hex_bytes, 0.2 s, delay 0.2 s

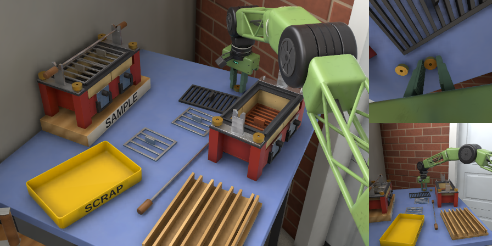R 181 793 1227, 0 100 0, -76 0 65, 26. Base. Camera 797, 1 60 80, 100 -1 0

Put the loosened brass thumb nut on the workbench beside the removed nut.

7FE8018057FD81C8009A7800800800
